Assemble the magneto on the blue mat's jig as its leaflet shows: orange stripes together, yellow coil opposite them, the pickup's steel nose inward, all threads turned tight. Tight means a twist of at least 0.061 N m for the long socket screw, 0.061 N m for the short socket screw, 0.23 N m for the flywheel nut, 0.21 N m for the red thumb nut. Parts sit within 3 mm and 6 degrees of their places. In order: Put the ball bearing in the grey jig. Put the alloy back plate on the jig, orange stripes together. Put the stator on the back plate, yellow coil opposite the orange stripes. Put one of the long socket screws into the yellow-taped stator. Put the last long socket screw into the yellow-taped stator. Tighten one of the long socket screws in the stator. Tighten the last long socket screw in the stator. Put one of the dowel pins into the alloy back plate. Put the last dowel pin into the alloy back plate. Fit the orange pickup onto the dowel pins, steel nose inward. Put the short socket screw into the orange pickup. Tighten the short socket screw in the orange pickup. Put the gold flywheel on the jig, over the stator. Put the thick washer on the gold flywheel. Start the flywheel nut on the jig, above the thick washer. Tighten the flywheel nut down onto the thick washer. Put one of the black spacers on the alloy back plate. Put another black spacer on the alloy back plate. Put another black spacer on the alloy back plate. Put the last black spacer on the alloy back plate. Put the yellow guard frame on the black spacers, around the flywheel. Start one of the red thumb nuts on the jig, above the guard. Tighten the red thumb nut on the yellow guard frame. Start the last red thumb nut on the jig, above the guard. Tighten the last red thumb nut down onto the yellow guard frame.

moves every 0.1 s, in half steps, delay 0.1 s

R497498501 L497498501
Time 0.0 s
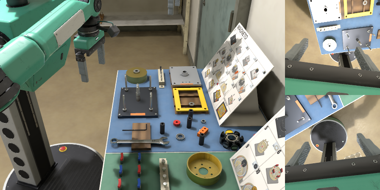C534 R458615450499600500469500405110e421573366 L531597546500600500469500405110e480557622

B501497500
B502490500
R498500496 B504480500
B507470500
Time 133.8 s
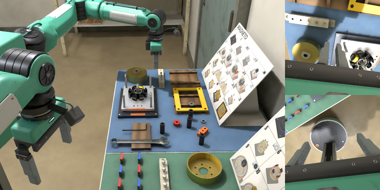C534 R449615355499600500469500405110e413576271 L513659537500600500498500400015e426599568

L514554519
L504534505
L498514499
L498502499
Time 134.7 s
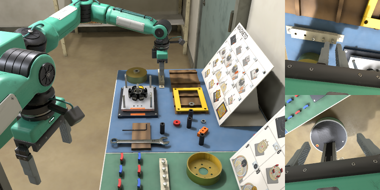C534 R449615355499600500469500405110e413576271 L518673543500600500500500400015e431601567

L498528499
L497516498
hold
L498496499
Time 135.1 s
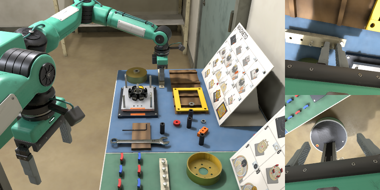C534 R449615355499600500469500405110e413576271 L519679543500600500500500400015e431602566

L498496499500500500485
hold
hold
hold
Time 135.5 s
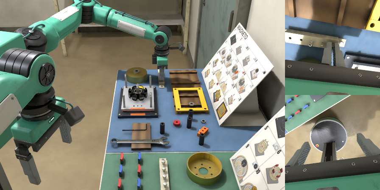C534 R449615355499600500469500405110e413576271 L519679543500600500500500400004e431602566

hold
hold
L497482501
L497464498
L492436490
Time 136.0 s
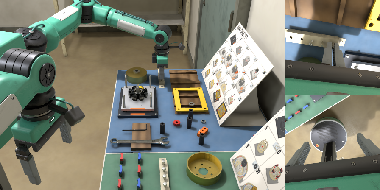C534 R449615355499600500469500405110e413576271 L519675543500600500500500400004e431601567

L484416477
L467414449
L450426421
L440448402
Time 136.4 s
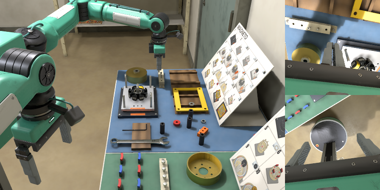C534 R449615355499600500469500405110e413576271 L512658532501600501500501400004e427599568

L435470392
L432490387
L430504386
L432520389
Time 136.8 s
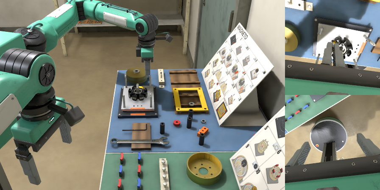C534 R449615355499600500469500405110e413576271 L500655511501600501500501400004e427599568

L436536394
L449558415
L464570439
L478558468
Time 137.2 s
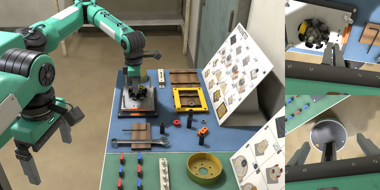C534 R449615355499600500469500405110e413576271 L489665491500600501500501400004e434602566

L491538489
L495518497
hold
hold
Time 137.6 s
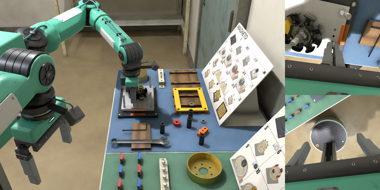C534 R449615355499600500469500405110e413576271 L487672488500600500500500400004e437604565

L498498499
L497500501
L497506501
L498508499
L498508499
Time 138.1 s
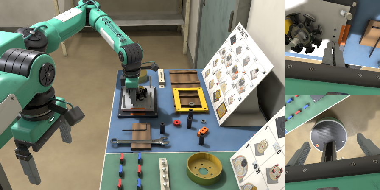C534 R449615355499600500469500405110e413576271 L487673488500600500500500400004e437604565

L498508499
hold
hold
hold
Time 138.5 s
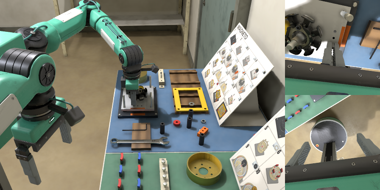C534 R449615355499600500469500405110e413576271 L487675488500600500500500400004e437604564

L497498501498500499510
hold
hold
hold
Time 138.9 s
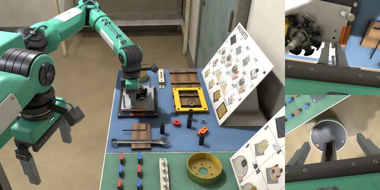C534 R449615355499600500469500405110e413576271 L487675489501600500500500400014e436604565

L498490499
L498476499
L503454507
L510430521
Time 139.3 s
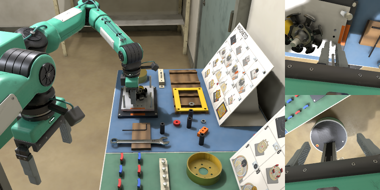C534 R449615355499600500469500405110e413576271 L487672489500600500500500400014e436603565

L524422550502500501500
L542434581
L553454601
L558472611
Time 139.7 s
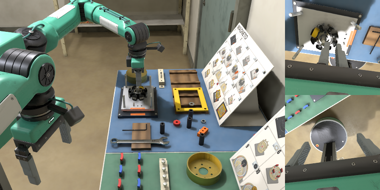C534 R449615355499600500469500405110e413576271 L496656505500600500500500400014e427598568

L561486613
L560498615
L558510614501500498503
L560522612
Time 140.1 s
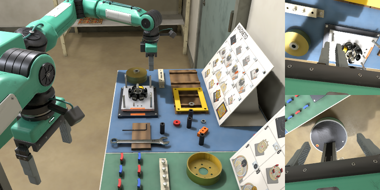C534 R449615355499600500469500405110e413576271 L509655531500600499500499400017e424597568

L552538598
L540558577
L526560551
L512548522
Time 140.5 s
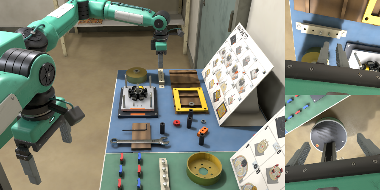C534 R449615355499600500469500405110e413576271 L518666549500600499500499400017e428598567

L502528504
L498512499
hold
hold
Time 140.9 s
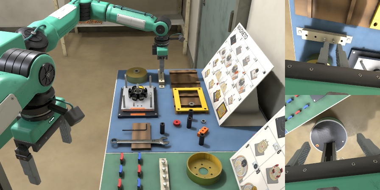C534 R449615355499600500469500405110e413576271 L519670550500600500500500400017e429599567

hold
L498514496
L496530495500502500500
L498536496
L498532499
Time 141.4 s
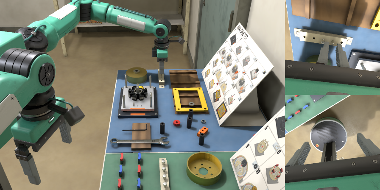C534 R449615355499600500469500405110e413576271 L519675549500600500499500400017e430600567

L496516499
L497502498
hold
L498498499500500500483
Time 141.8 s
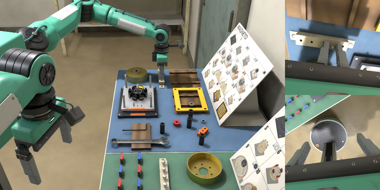C534 R449615355499600500469500405110e413576271 L519679549500600500499500400017e431600567

hold
hold
hold
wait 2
L498482499
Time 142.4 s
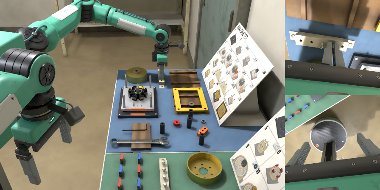C534 R449615355499600500469500405110e413576271 L519679549500600500499500400004e431600567

L497464498
L493436488
L487416472e487496506
L472416441e488498504
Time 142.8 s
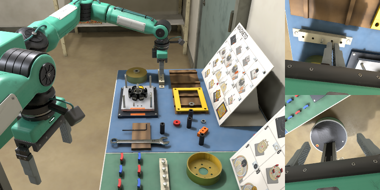C534 R449615355499600500469500405110e413576271 L519671548500600500499500400004e429599567

L461432411e493502503
L454454392
L451474383
L449490379
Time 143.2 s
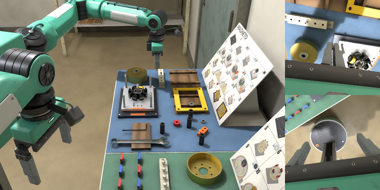C534 R449615355499600500469500405110e413576271 L510656527501600500499500400004e427599568

L450502377
L449518379
L450532384
L460550406
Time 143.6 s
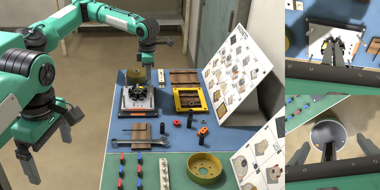C534 R449615355499600500469500405110e413576271 L502657504500600501499501400004e433601566

L471562432
L482554462
L491538484
L495518497
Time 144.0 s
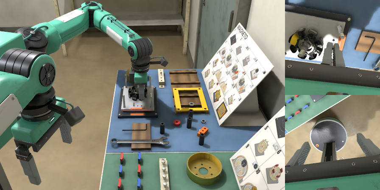C534 R449615355499600500469500405110e413576271 L496669489500600500499500400004e441606563

hold
hold
L498498499500498500500
L497502498
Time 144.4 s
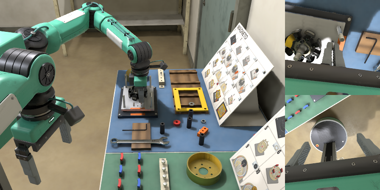C534 R449615355499600500469500405110e413576271 L495672488500600500500500400004e441606563

L497506498
L498508499
L498510499
L498510499
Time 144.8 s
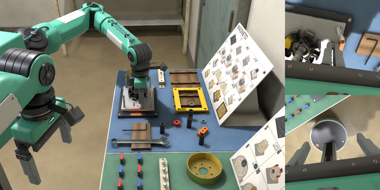C534 R449615355499600500469500405110e413576271 L495674488500600500500500400004e441607563

L497506498
hold
hold
L496498499500500500510
hold
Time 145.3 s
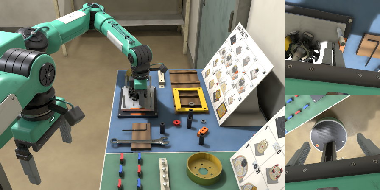C534 R449615355499600500469500405110e413576271 L495675488500600500500500400004e441607563

hold
L498498499
L500496500
L498486499
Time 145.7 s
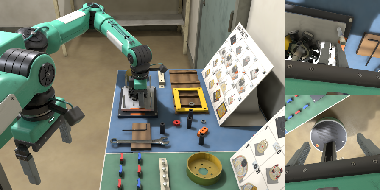C534 R449615355499600500469500405110e413576271 L495675488500600500500500400014e441607563

L498470499
L498444499
L503426495500502500505
L523426484501508498500
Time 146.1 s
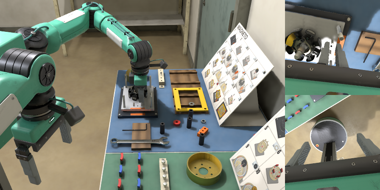C534 R449615355499600500469500405110e413576271 L495669488500600500500500400014e441606563

L546440471500516500510e558512471
L572464454500524500500e583520452
L592482441500532500510e594532438
L600496437500534500500e598534426
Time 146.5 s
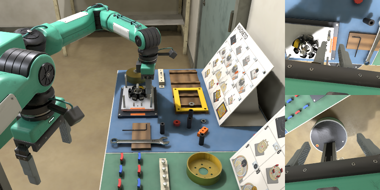C534 R449615355499600500469500405110e413576271 L508656481500600500485500401037e457610554

L600504437501534498510
L600508437501536498500
L600512437501536498509
L600522437501534498500
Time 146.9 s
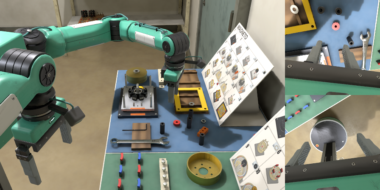C534 R449615355499600500469500405110e413576271 L532657467499600500459499409057e476616536

L596530439499532497505
L577542450499526497500e547510426
L556550463499520497500e531514444
L532544481501512496500
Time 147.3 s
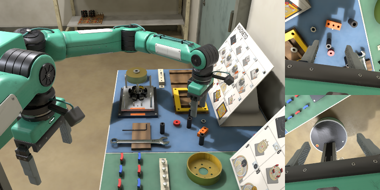C534 R449615355499600500469500405110e413576271 L549663457499600500442499419062e485618523

L512532493
L502516501
L499504502
hold
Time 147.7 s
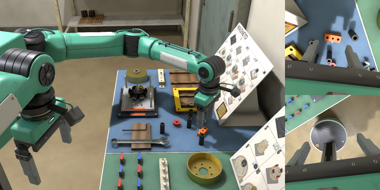C534 R449615355499600500469500405110e413576271 L554670454500600500437500422062e487621518

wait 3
L497498501
hold
L497498501
hold
hold
L497508501500502500500
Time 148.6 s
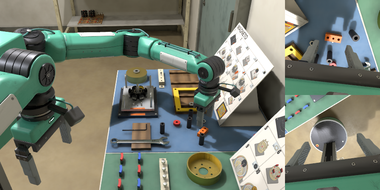C534 R449615355499600500469500405110e413576271 L554671454501600500437501422062e487621519

L496520499
L497536498
L497548498499502502500
L497548498
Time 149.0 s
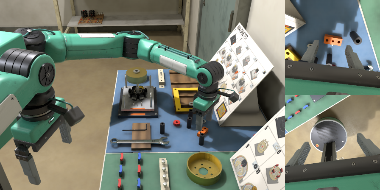C534 R449615355499600500469500405110e413576271 L554677454500600500437500423062e487623518

L497538501
L497528501
L497520501
L497510501
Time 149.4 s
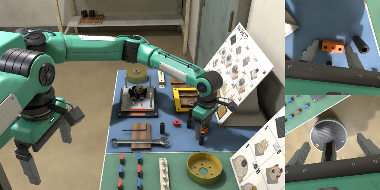C534 R449615355499600500469500405110e413576271 L554686454500600500436500423062e486627518

hold
hold
L498498499500500500460
L498498499500500500460
L498498499500500500460
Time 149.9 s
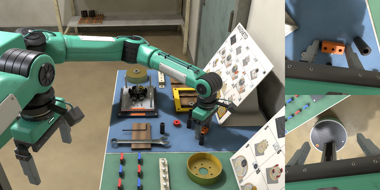C534 R449615355499600500469500405110e413576271 L554686454500600500436500423052e486627517

L498498499500500500490
L498498499500500500490
L498498499498500499490
hold
hold
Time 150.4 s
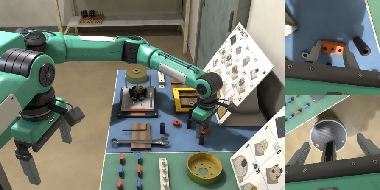C534 R449615355499600500469500405110e413576271 L554686454500600500436500423047e486627517

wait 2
L497484501
L494466501
L486436507500504500500e502470511
L473412515502510501500
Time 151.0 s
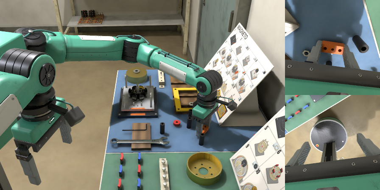C534 R449615355499600500469500405110e413576271 L553683454500600499436500423047e486626518

L448404530500522500500
L422412544500532500500
L403432555500538500500
L394450561502544501500
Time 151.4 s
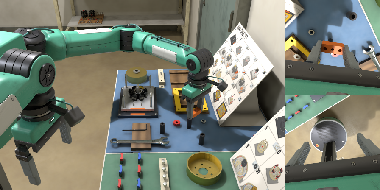C534 R449615355499600500469500405110e413576271 L540662462501600500423500437047e477617534

L387466564502546501500
L386478563501546503500
L384486565501548503500
L386494566502548501500
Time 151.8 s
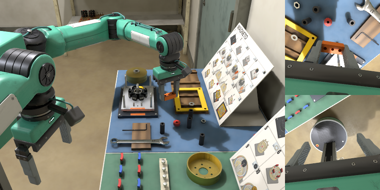C534 R449615355499600500469500405110e413576271 L516656475501600500406501467047e459611552

L391512562500544500500
L404530554499538502500
L433552535501526503500
L467566517501514503500
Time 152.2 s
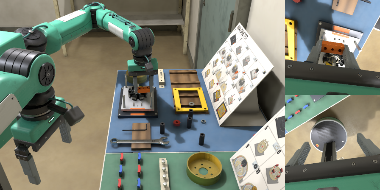C534 R449615355499600500469500405110e413576271 L496659487501600500400501495047e442605562

L488558504
L496538499
L496518499
hold
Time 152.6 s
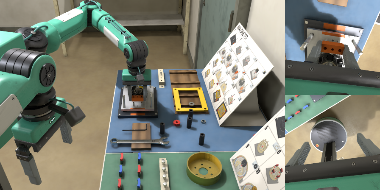C534 R449615355499600500469500405110e413576271 L491671489499600500400499501047e439605564

L498498499
hold
hold
hold
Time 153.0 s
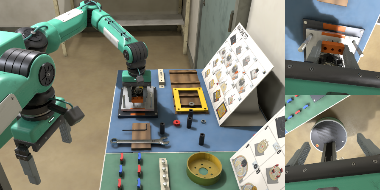C534 R449615355499600500469500405110e413576271 L491672489499600500400499501047e439605564

hold
L497496498
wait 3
L498506499501502498500
L498512499
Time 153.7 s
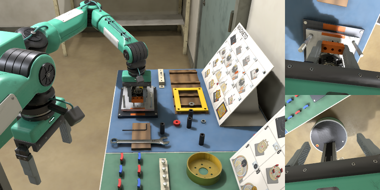C534 R449615355499600500469500405110e413576271 L491672489500600500400500501047e439605564

L497510498
hold
hold
hold
L498504499
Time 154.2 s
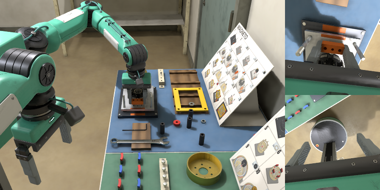C534 R449615355499600500469500405110e413576271 L491674488500600500400500501047e439605564

L498512499
L498514499
L498512499
L497506501
